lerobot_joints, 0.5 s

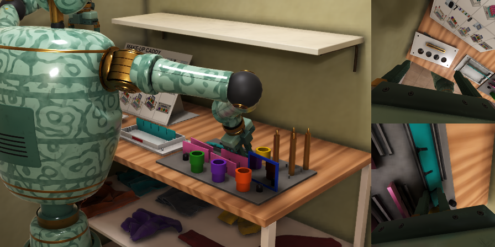R joints 67 87 -90 121 56 -60 0, 425 -444 30, 48 -15 -87, 82 -28 50, 21. L joints 123 38 -104 66 151 -124 70, 575 312 320, 0 0 -100, 0 -100 0, 110. Torso joints 316. Base. Camera -1055 -1008 685, 83 44 -33, 47 -88 -1
{"right_j1.pos": 66.9, "right_j2.pos": 87.0, "right_j3.pos": -90.1, "right_j4.pos": 121.4, "right_j5.pos": 55.6, "right_j6.pos": -60.2, "right_j7.pos": 0.4, "right_grip.pos": 19, "left_j1.pos": 123.3, "left_j2.pos": 38.3, "left_j3.pos": -104.4, "left_j4.pos": 65.7, "left_j5.pos": 150.7, "left_j6.pos": -124.1, "left_j7.pos": 69.7, "left_grip.pos": 100, "t1.pos": 316.4, "forward.pos": 0.0, "left.pos": 0.0, "turn_left.pos": 0.0}

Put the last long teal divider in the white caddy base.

{"right_j1.pos": 67.6, "right_j2.pos": 86.9, "right_j3.pos": -89.2, "right_j4.pos": 121.1, "right_j5.pos": 56.8, "right_j6.pos": -61.5, "right_j7.pos": -0.3, "right_grip.pos": 19, "left_j1.pos": 123.3, "left_j2.pos": 38.3, "left_j3.pos": -104.4, "left_j4.pos": 65.7, "left_j5.pos": 150.7, "left_j6.pos": -124.1, "left_j7.pos": 69.7, "left_grip.pos": 100, "t1.pos": 316.4, "forward.pos": 0.3, "left.pos": 0.1, "turn_left.pos": 0.0}
